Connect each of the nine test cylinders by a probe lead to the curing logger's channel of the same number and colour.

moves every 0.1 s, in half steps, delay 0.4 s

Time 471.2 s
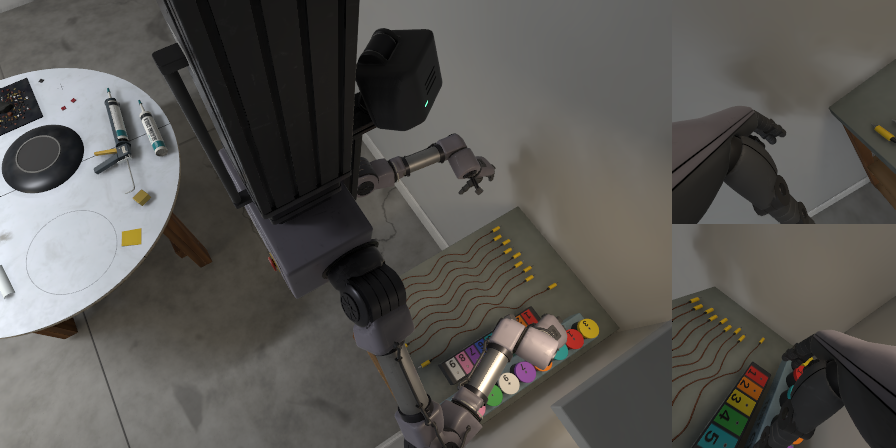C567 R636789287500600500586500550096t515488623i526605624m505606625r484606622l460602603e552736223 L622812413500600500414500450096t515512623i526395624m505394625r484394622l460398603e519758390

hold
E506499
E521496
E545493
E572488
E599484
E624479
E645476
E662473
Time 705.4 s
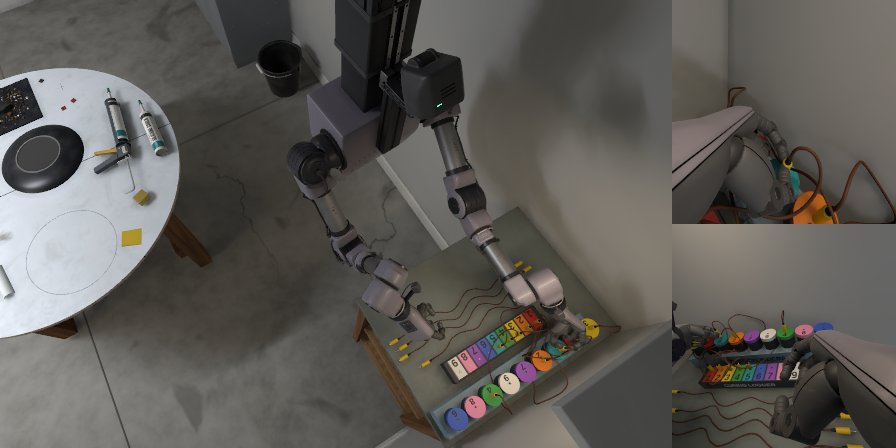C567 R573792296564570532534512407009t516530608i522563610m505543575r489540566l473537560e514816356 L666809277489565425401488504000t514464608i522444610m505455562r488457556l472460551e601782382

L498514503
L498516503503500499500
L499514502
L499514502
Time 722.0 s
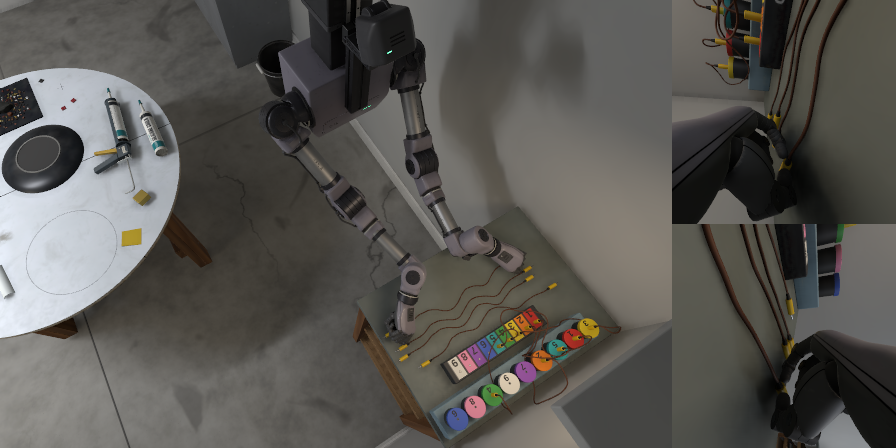C567 R545842291439571466539490409006t516531608i522561609m505543574r489540566l473537560e513802391 L656842356561571536440510580006t515469608i522438609m505457574r489460566l473462560e575802429

hold
hold
hold
Rt500503500i500499501 Lt500499501i500501501
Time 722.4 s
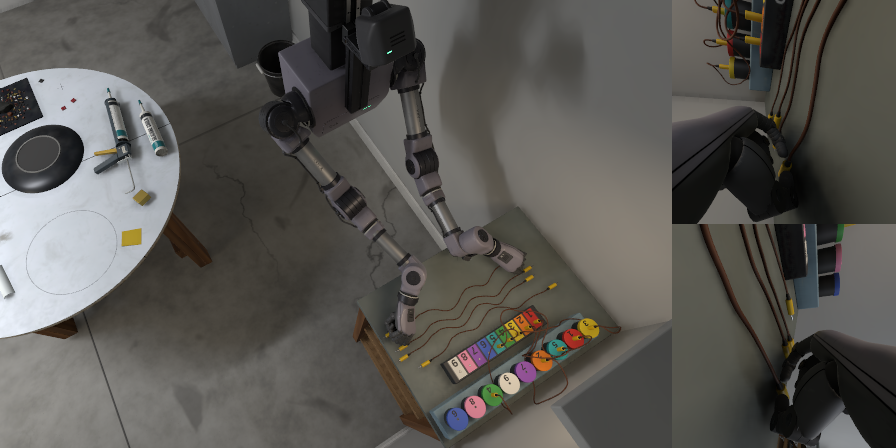C567 R545842291439571466539489409007t516531608i522562609m505543575r489540566l473537560e513802391 L656842356561571536440511580007t516470608i522438609m505457575r489460566l473462560e575802429

Rt500506500i500496501 Lt500495500i500504500
Li500505500
Ri500495500 Lt500496500i500505500
Rt500499500 Lt500497500i500505500
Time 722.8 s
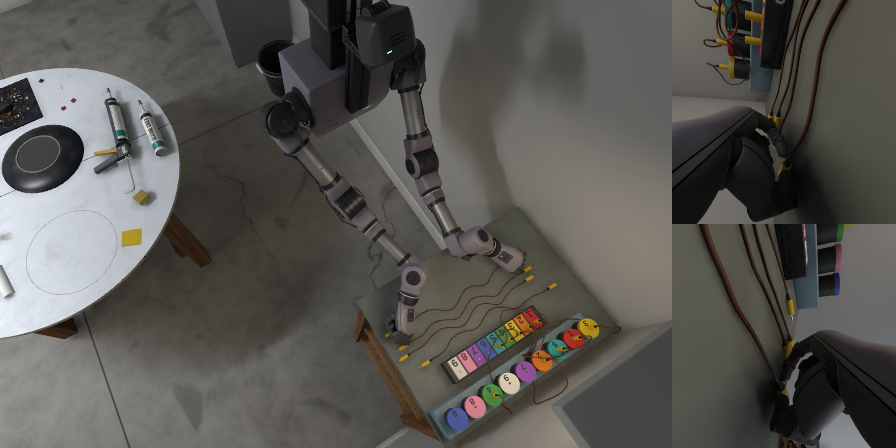C567 R545842291439571466539489409005t516532609i522561609m505543575r489540566l473537560e513802391 L656842356561571536440511580006t516469608i522439609m505457575r489460566l473462560e575803429

Rt501503497i500494497m500500498r500500499l500500499 Lt500499499i500502499m500500499
Rt501510494i499490494m500500497r500500497l500500497 Lt501493495i499507495m500500497r500500498l500500498
Rt502516491i499487491 Lt502487492i499512491r500500497
R499498502t502514493i499489493m500500497r500500497 L499500502t502488494i499511493m500500497l500500497
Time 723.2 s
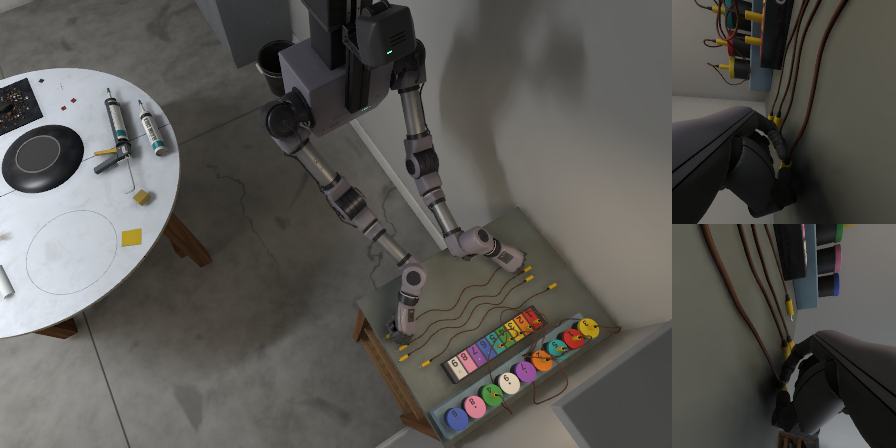C567 R545842291439571465539489409000t516535609i522558610m505543575r489540566l473537560e513802391 L656842355561571536440511580001t516465609i522443610m505457575r489460566l473462560e575802429

R501486503t503515492i499487491m500500497r500500497l500500498 L498486499t502491497i500508496m500500497r500500497
R502470504t503513494i499489493m500500497l500500498 L495470497499500502500t502494498i500506498m500500497r500500497l500500498
R510452504502500494500t503508496i500493496m500500497r500500497l500500498 L490450494496498507500m500500497l500500498
R514442509505502484500t503505497i500495497m500500497r500500497l500500498 L483442494491496514500i500507497m500500497r500500497l500500498
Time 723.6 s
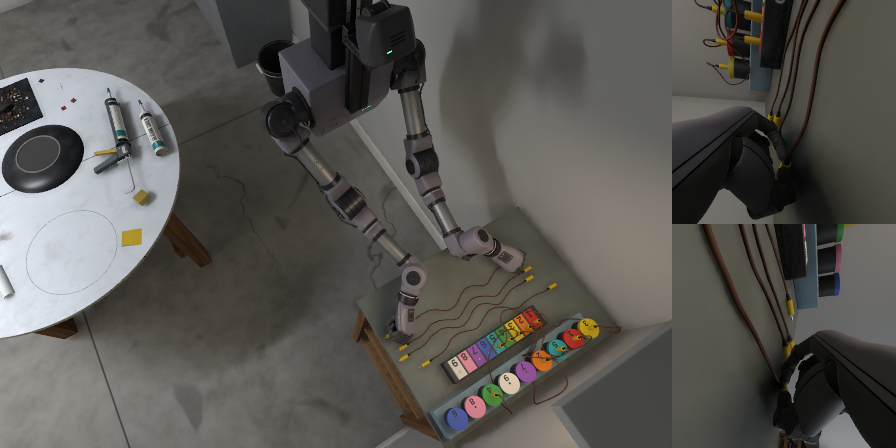C567 R545842291439571466539490409000t514536608i522557609m505543571r489540563l473537557e513802391 L656842356561571536440511580000t515465607i522443609m505457572r489460563l473462558e575803429

R515440514510504476500m500500497l500501498 L476438497484496521500t501493497i499508496m500500497l500500498
R514442516515506469500t502506497i499494496m500500497r500501497l500501498 L474438500480496528500t501492497m500500497r500499497l500499498
R511446516517506466500t502508496i500493496m500500497l500501498 L472442504478496531500t502490495i499510494m500500497l500499498
R510452518517504466500t502507497i500494497r500501498l500501498 L471446505478496531500t503488494i499511493m500500497r500499498l500499498
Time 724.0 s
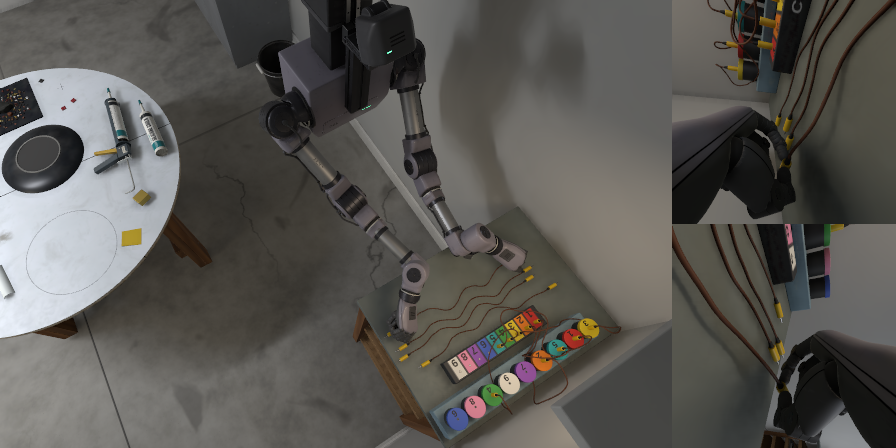C567 R547833293442575467538489408000t515536608i522557609m505544568r489540560l473537555e514802393 L654833355557575534439510578000t515465608i522444609m505456568r489460560l473462555e573802428

R506458520516504467500t502508496i500493496m500501498r500501499 L469456509478496531500t503486493i499513492m500499498r500499498l500499498
R502462523517504466500t502506497i500495497r500501499l500501499 L466460512478496531500t503485492i499514491r500499499
R500464523517504466500r500501499l500501499 L466462512478496531500t503486493i499513492m500499499r500499499l500499499
R497468524517502466500r500501499 L465462514478496531500t504485492i499514491r500499499l500499499
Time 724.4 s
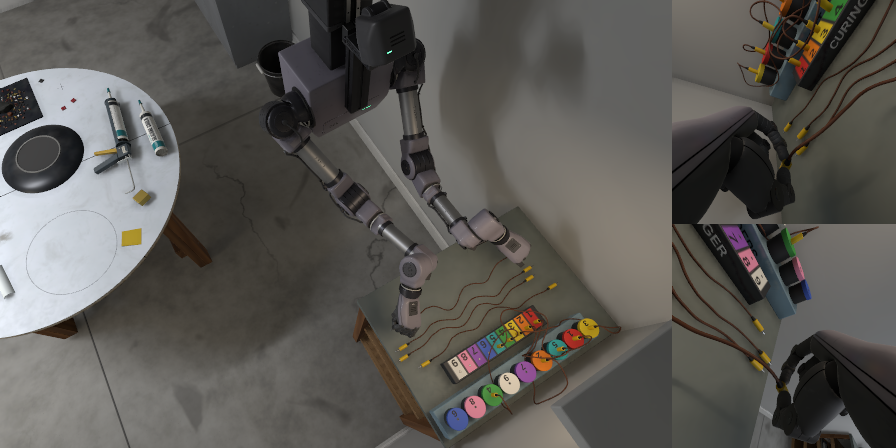C567 R550823297461589478533491406000t515535608i522557609m505544564r488541557l473539552e516800394 L647822355539589522435509575000t515465608i522444610m505456564r488459557l473461553e571802427

R496468526517502466500 L466464516478496531500t504484491i499515489
R495470527517502466500t501507497 L466468516480498532500r500499500
R494470529517502466500t501506497 L465470518479498534500
R491470530517502466500t501507497i499494497 L465470518477496533500
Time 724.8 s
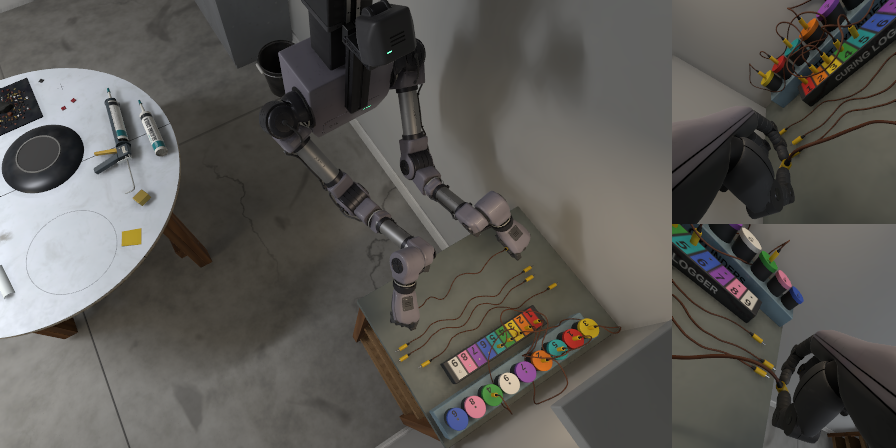C567 R551815302485598490529495404000t516535608i522557609m505545563r488542556l472540551e515801394 L639814357517598507431506572000t514464608i522444610m505455563r488458556l472460551e570803428

R490470531519502467500t502508497i500493497 L462470519478496531500
R490470534519500467500t502510496i499491496 L462472519478498531500
R490470534517500466500t502511495i499490494 L464472520480498532500
R488470537518500464500t503513494i499488493 L464472520479498534500
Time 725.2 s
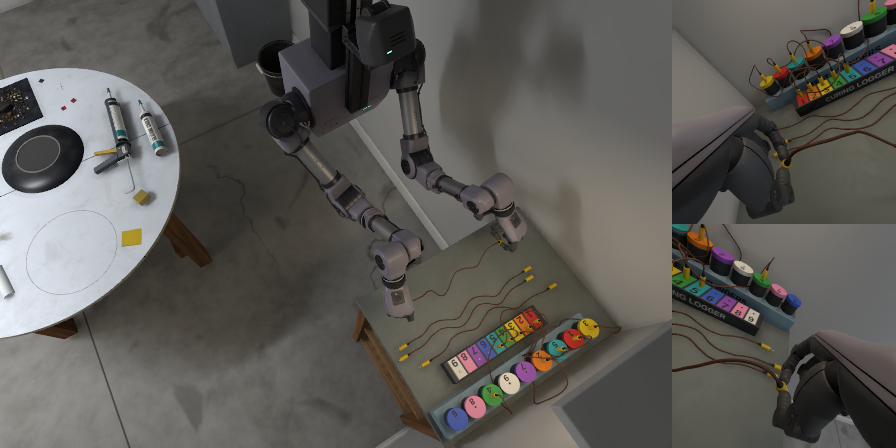C567 R551809309510599502527499404000t515535608i522557609m505545563r488543555l472540551e512804394 L631807360494599491429502570000t514464608i522444610m505455563r488457556l472460551e572805430

R488470537519498467500t503514492i499487491 L462474519478498531500
R487470539519498467500t504516491i499485490 L462474519478496531500
R489468540520500465500 L462474519479496534500
R489470540519500467500t504517491i499484490 L464476520480498532500
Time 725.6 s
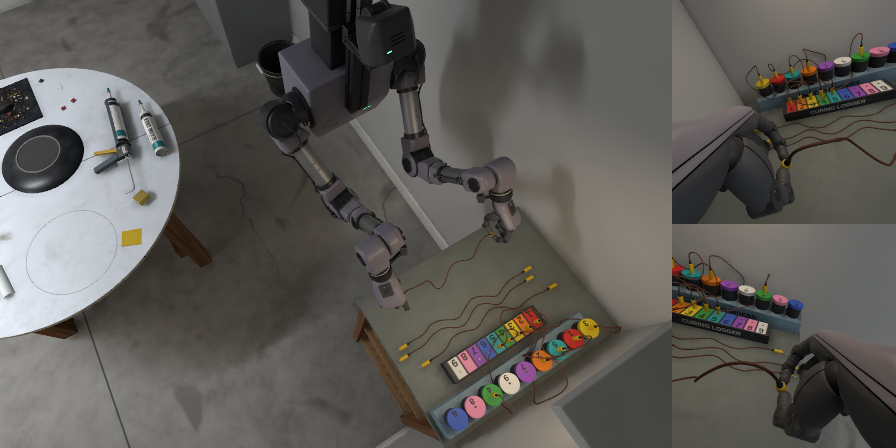C567 R550802317535593514527504404000t515536608i522557610m505545563r488543555l472540551e506808393 L622801363472593475428496569000t514464608i522444610m505455563r488457556l472460551e574808435

R491472537515498469500 L465478518480498528500
R491478530512498477500 L473482513484498521500
R494488517509500486500 L484490507491500514500t504488494i499512492
Rt504515492i499486491 L496496502t504493497i499508495
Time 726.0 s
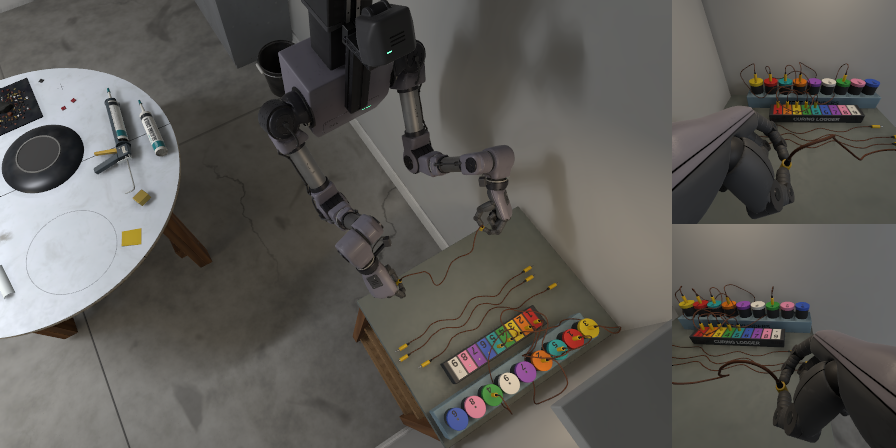C567 R548795326556579525529510405000t515536608i522557610m505545563r488543555l472540551e497813392 L613795367453579461427491568000t514464608i522444610m505455563r488457556l472460551e576813441

R503500499501500498500t503510495i499490494m500501499
Rt502508497i499492496
hold
hold
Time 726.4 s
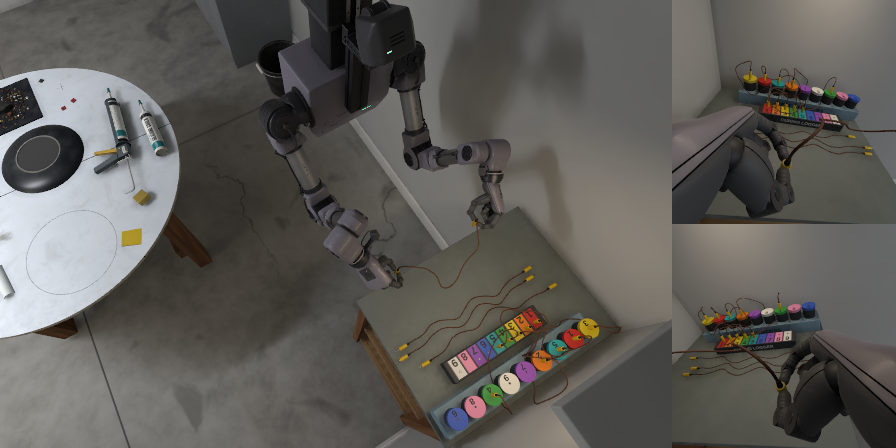C567 R547792330564571530531512406000t515536608i522557610m505545563r488543555l472540551e492815392 L609792369445571455428488568000t515465608i522444610m505455563r488457556l472460551e577815445

hold
hold
hold
hold
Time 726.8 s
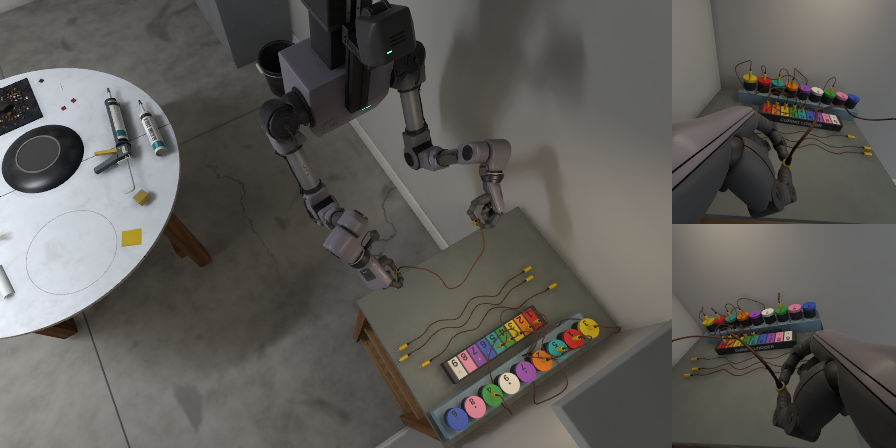C567 R547792330564571530531512406000t515536609i522557610m505546562r488543555l472540551e492815392 L609792369445571455428488568000t516465608i522444609m505455563r488457556l472460551e577815446

hold
B504500500
B515499498
R501498498 B530497496
B544496494
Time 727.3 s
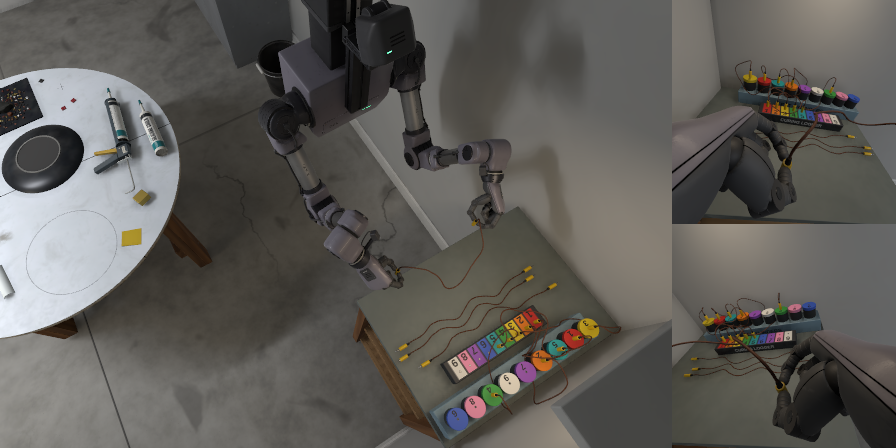C567 R547792330564571530531512406000t515536609i522557610m505546562r488543555l472540551e492815392 L609792369445571455428488568000t516465608i522444609m505455563r488457556l472460551e577815446

R501496494 B553495493
B554495493
B550496493
L500500500 B538497494
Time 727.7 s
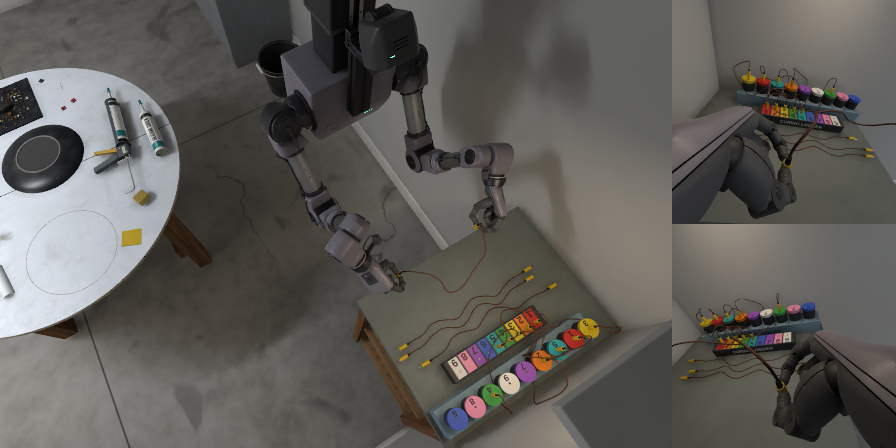C567 R551792320564571529530512405000t515536609i522557610m505546562r488543555l472540551e496815382 L613792358445571456429488569000t516465608i522444609m505455563r488457556l472460551e582815435

B523498497
hold
hold
hold
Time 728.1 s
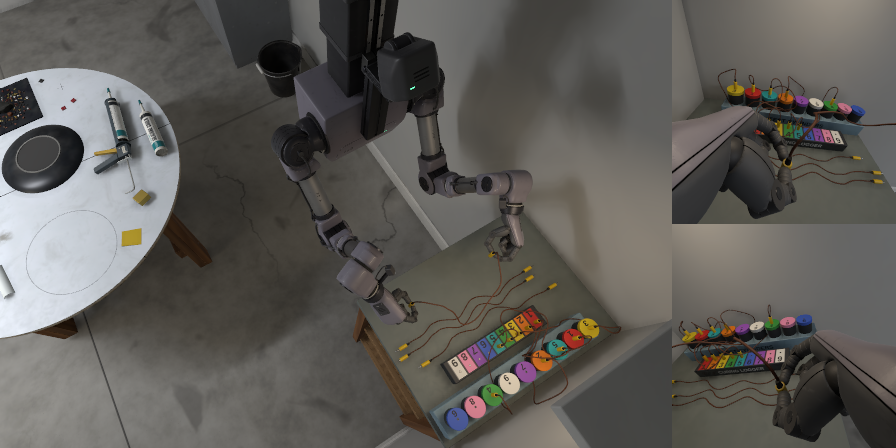C567 R557791301565571528528512405000t515536609i522557610m505546562r488543555l472540551e504815364 L620792338444571456430488571000t516465608i522444609m505455563r488457556l472460551e591815415

hold
hold
hold
hold
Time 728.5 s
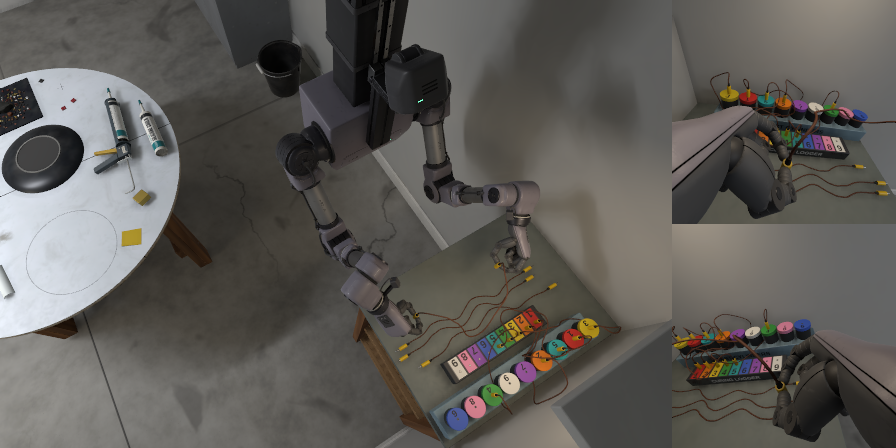C567 R558792299565571528528512405000t515536609i522557610m505546562r488543555l472540551e504815362 L621792336444571457430488571000t516465608i522444609m505455563r488457556l472460551e591815413

hold
hold
hold
R531506483
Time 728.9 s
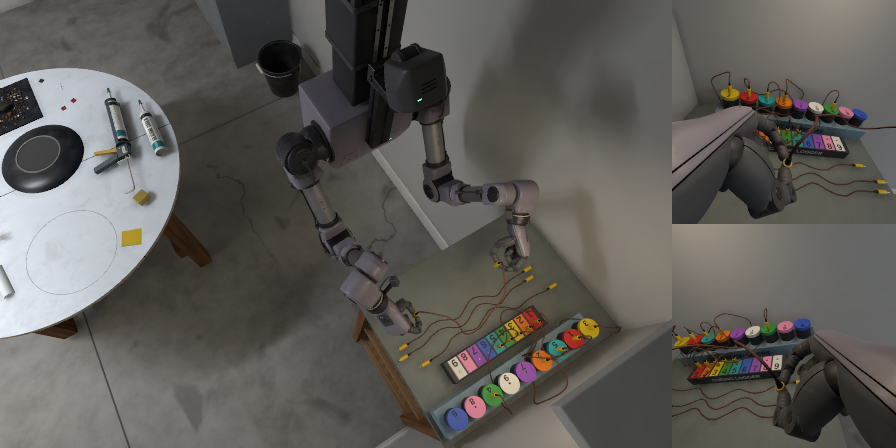C567 R558792299565571528528512405000t515536609i522557610m505546562r488543555l472540551e504815362 L621792335444571457430488571000t516465608i522444609m505455563r488457556l472460551e591815413

R564512466
R586514456501502498500t503509495i499491494m500500501
R590516453t503510494i499490493
R592520454500502500500t503512493i499488492
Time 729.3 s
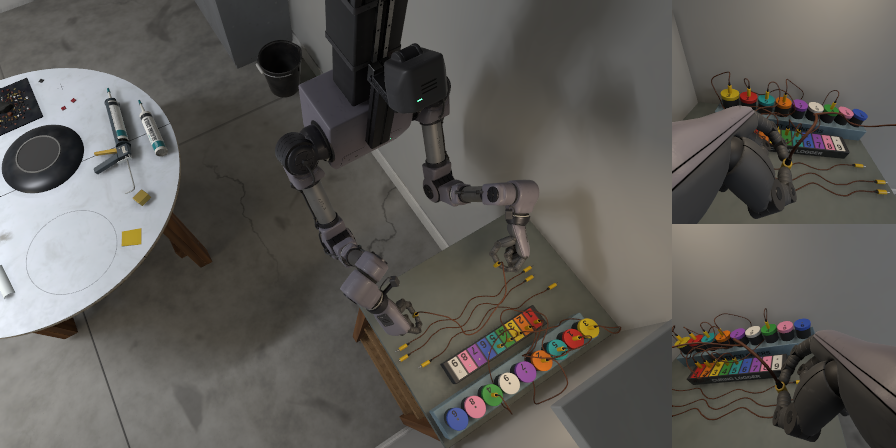C567 R559792298565571528528512405000t515536609i522557610m505546562r488543555l472540551e506815362 L621792335444571457430488571000t516465608i522444609m505455563r488457556l472460551e591815413

R594522455500502500500t503514493i499487492
R593524457t504516492i499486491
R591530456500504500500t504517491i499484490
R590538458i499484489
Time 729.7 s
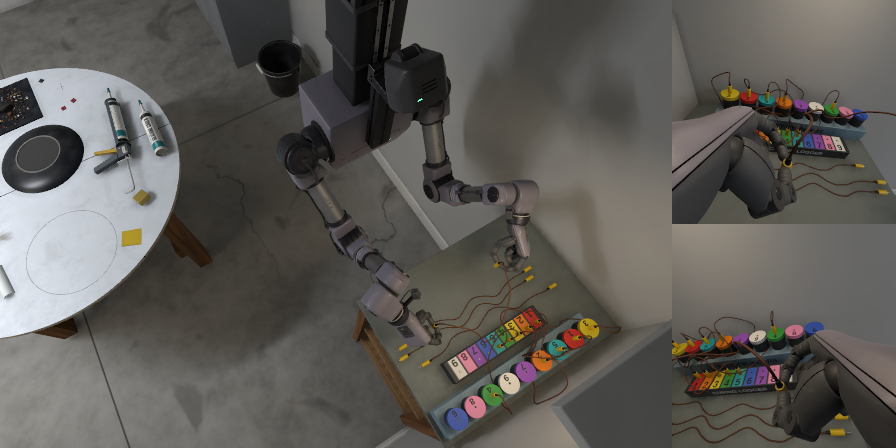C567 R576795289566570529528513405000t515536608i522556610m505546563r488543555l472540551e518807360 L621792335444571457430488571000t516465608i522444609m505455563r488457556l472460551e591815413

R585546462498504499500
R578558469498504499500
R566568478500506500500
R544570489
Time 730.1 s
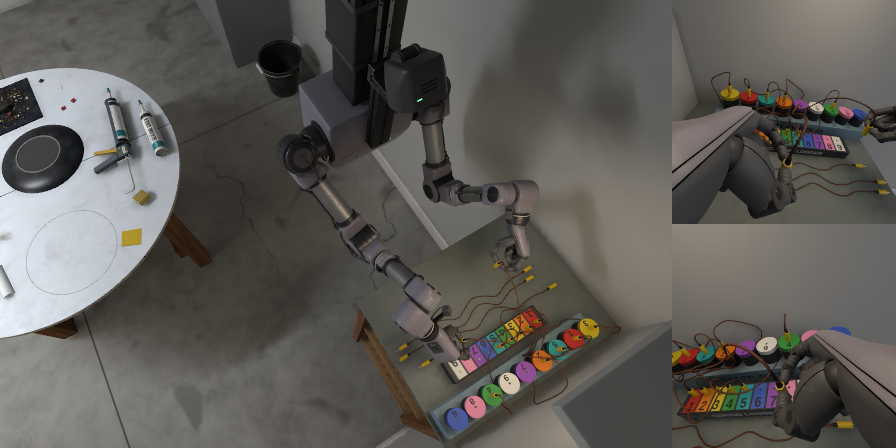C567 R596801280566570529527514405000t515536609i522556610m505546563r488543555l472540551e527798356 L621792335444571457430488571000t516465608i522444609m505455563r488457556l472460551e591815413

R523564497
R508540502
Rt504515492i499486491
Rt503510495i499490494m500500499
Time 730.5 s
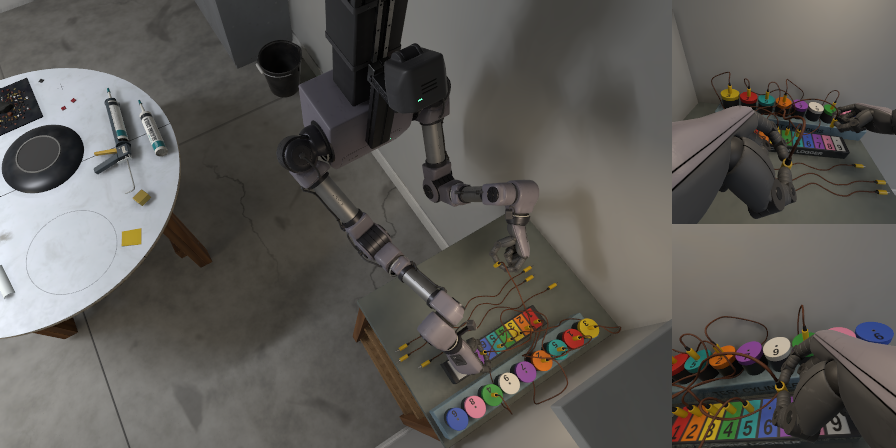C567 R612815274566570528525514404000t515536609i522556610m505546563r488543555l472540551e531790353 L621792335444571457430488571000t516465608i522444609m505455563r488457556l472460551e591815413

Rt502508496i499492495
hold
hold
hold
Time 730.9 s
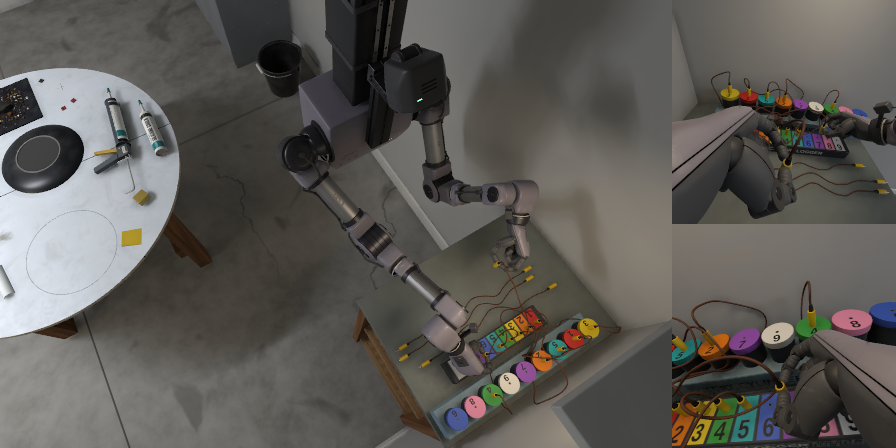C567 R613821274567570527524514404000t515536609i522556610m505546563r488543555l472540551e531791354 L621792335444571457430488571000t516465608i522444609m505455563r488457556l472460551e591815413

R499502502
hold
hold
R501498498
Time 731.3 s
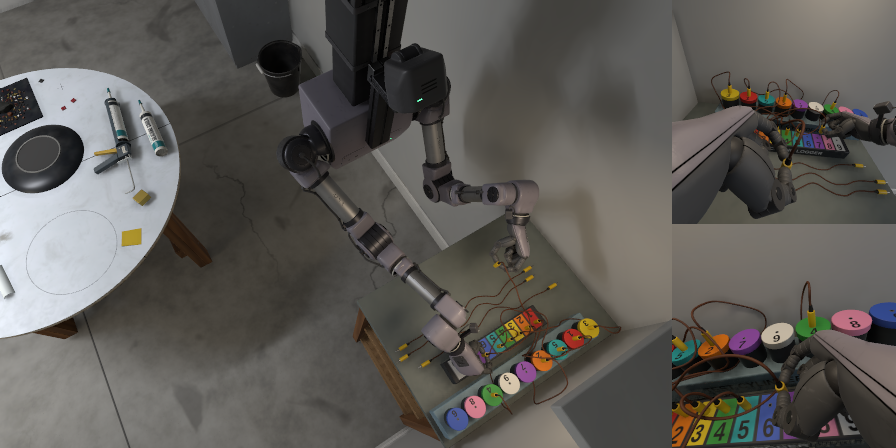C567 R613820274567570527524514404000t515536609i522556610m505546562r488543555l472540551e531791354 L621792335444571457430488571000t516465608i522444609m505455563r488457556l472460551e591815413

hold
R502506501499500497500
R504518505497500494500
R509524508497498494500 Lt501492496
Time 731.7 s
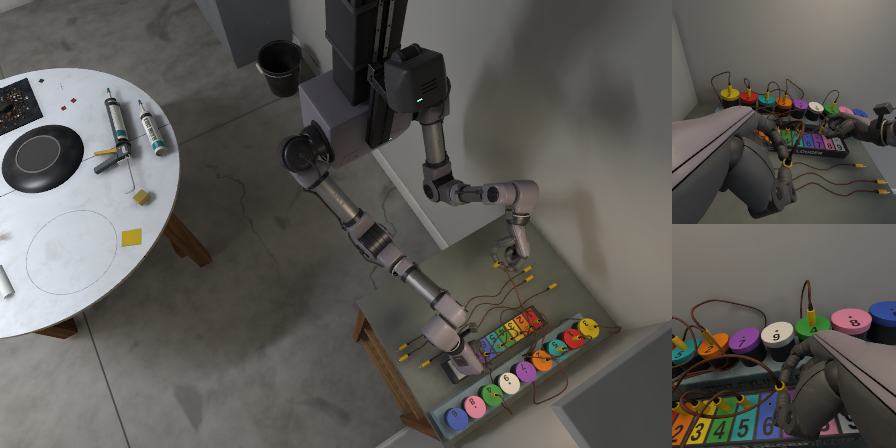C567 R613821275567570527524514404000t515536609i522556610m505546562r488543555l472540551e531791354 L621792335444571457430488571000t516465608i522444609m505455563r488457556l472460551e591815413

R517520507
R526512506498500499500
R535504507
R531500507
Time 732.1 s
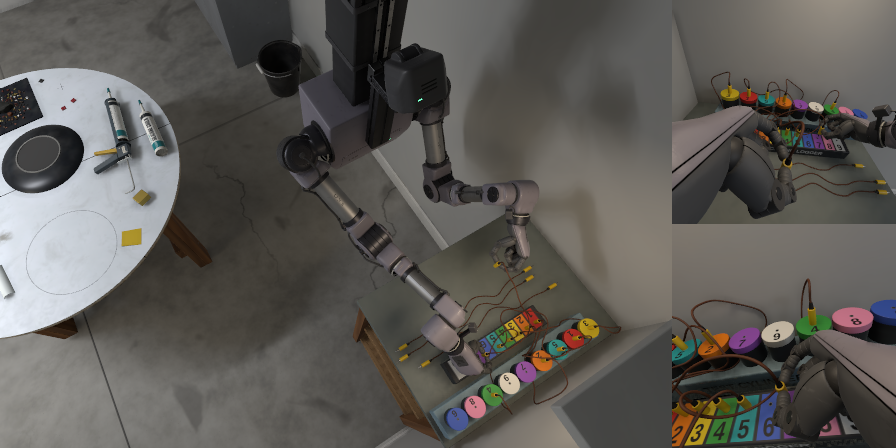C567 R614823275569568526525512404000t515536609i522556610m505546562r488543555l472540551e530792355 L621792335444571457430488571000t516465608i522444609m505455563r488457556l472460551e591815413

R515500502
hold
R500504500
hold
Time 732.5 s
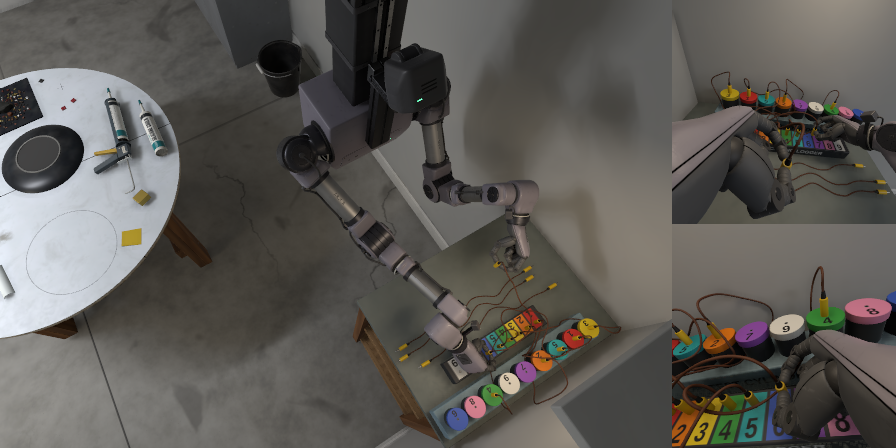C567 R620825277569568526525511404000t515536609i522556610m505546562r488543555l472540551e533788355 L621792335444571457430488571000t515465608i522444609m505455563r488457556l472460551e591815413

R500506500
R500506500
R499506502
R499504502
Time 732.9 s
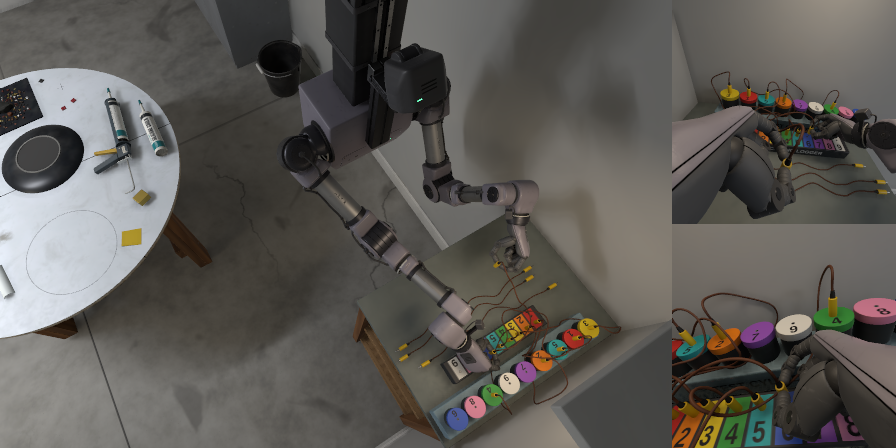C567 R621826277569568526525511404000t515536609i522556610m505546562r488543555l472540551e534788354 L621792335444571457430488571000t515465608i522444609m505455563r488457556l472460551e591815413

hold
R500502500
hold
hold
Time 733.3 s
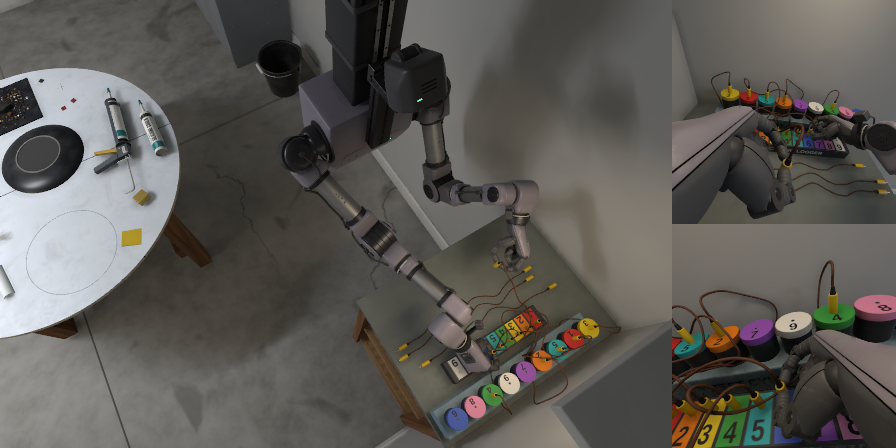C567 R621827277569568526525511404000t515536609i522556610m505546562r488543555l472540551e534788355 L621792335444571457430488571000t515465608i522444609m505455563r488457556l472460551e591815413

R500504500
R497506501
Rt501509496i499491495m500500501
R499506502t501511495i499490494
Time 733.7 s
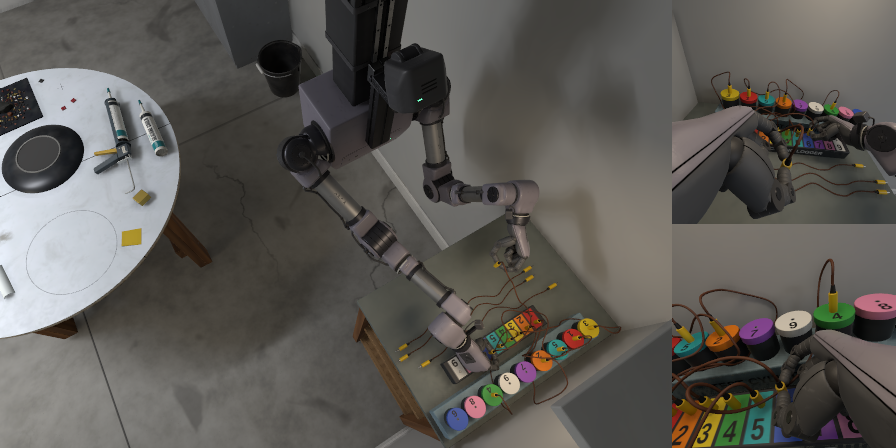C567 R621827277569568526525511404000t516536609i522556610m505546562r488543555l472540551e534788355 L621792335444571457430488571000t515465608i522444609m505455563r488457556l472460551e591815413

Rt501513494i499488493
Rt502514493i499487492
R499504502t503516492i499485491
Rt504517490i499484489
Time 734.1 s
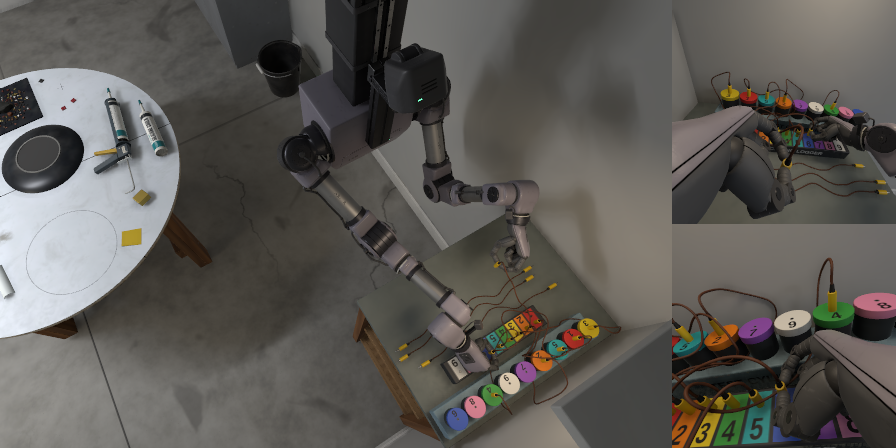C567 R620827277569568526525511404000t516535609i522556610m505546562r488543555l472540551e533788355 L621792335444571457430488571000t515465608i522444609m505455563r488457556l472460551e591815413

hold
hold
Rt504520488i499481487
Rt505526483i498476482
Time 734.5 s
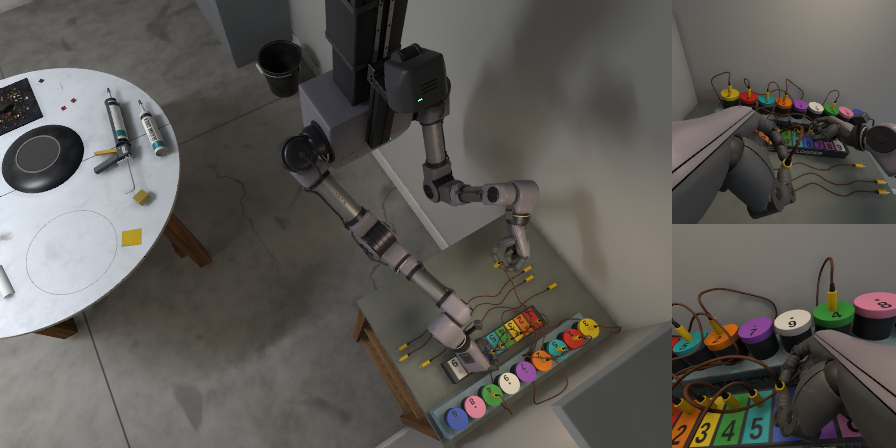C567 R621827277569568526525511404000t515536609i522556610m505546563r488543555l472540551e533788355 L621792335444571457430488571000t515465608i522444609m505455563r488457556l472460551e591815413

Rt505527482i498476480
Rt506527482
R499506502i498475480
R499510502
R498512503
R498512503
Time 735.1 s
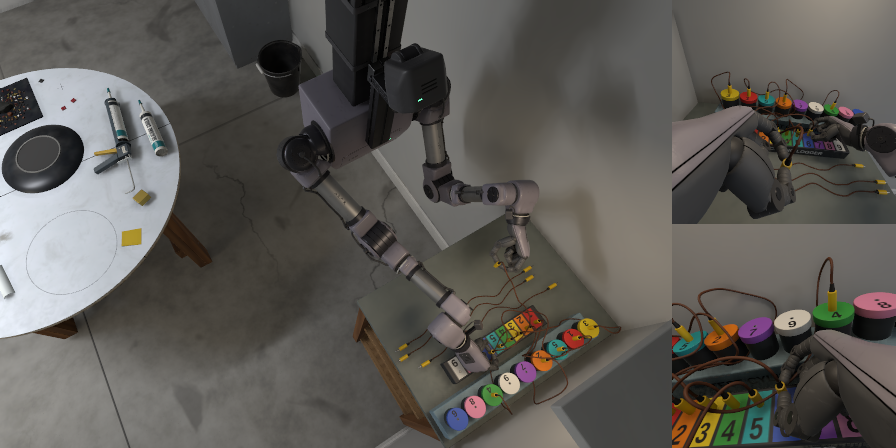C567 R621827277569568526525511404000t514536609i522556610m505546563r488543555l472540551e533788355 L621792335444571457430488571000t515465608i522444609m505455563r488457556l472460551e591815413

R499510502
R499512502
R498514503
R497516505
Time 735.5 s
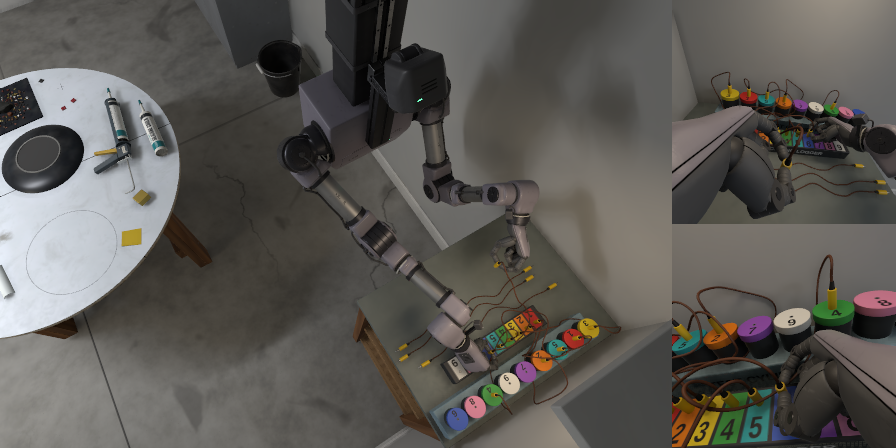C567 R620828277569567526525511404000t514536609i522556610m505546563r488543555l472540551e533789355 L621792335444571457430488571000t515465608i522444609m505455563r488457556l472460551e591815413

R497518505
R496520507
R496522507
R496524507
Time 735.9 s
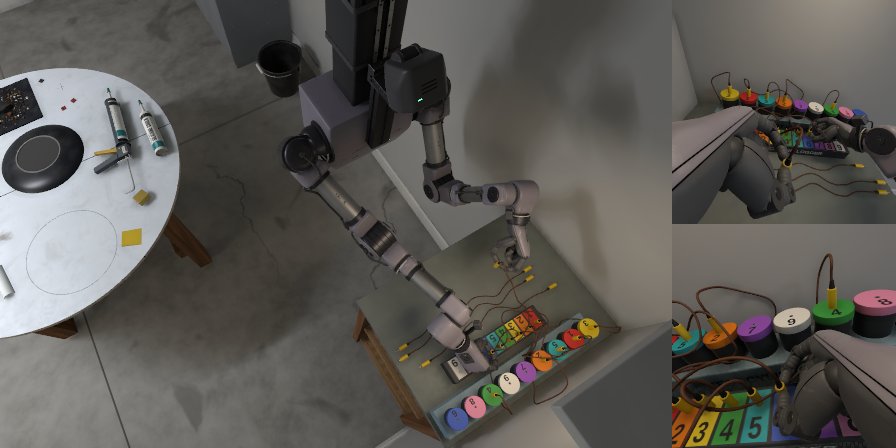C567 R621829277570567525525510404000t515536609i522556610m505546563r488543555l472540551e533789355 L621792335444571457430488571000t515465608i522444609m505455563r488457556l472460551e591815413

R495524509
R494518506
hold
R497518505
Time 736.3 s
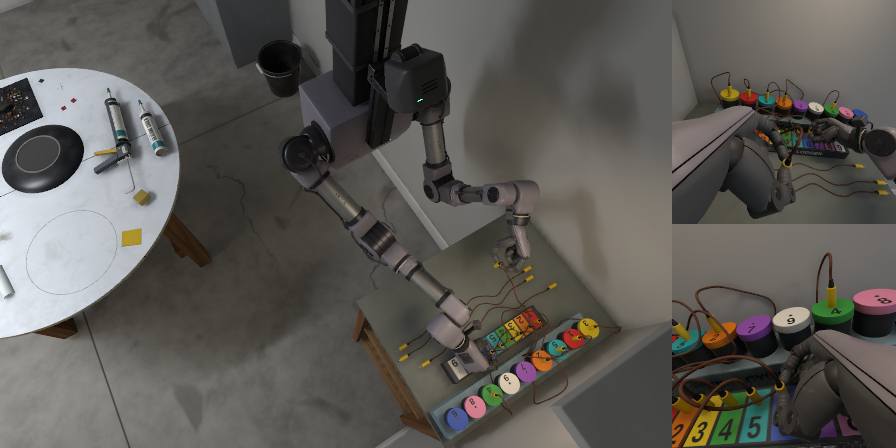C567 R621829277570567525525510404000t515536609i522556610m505546563r488543555l472540551e533789355 L621792335444571457430488571000t515465608i522444609m505455563r488457556l472460551e591815413

R497516505
R497514505
hold
hold
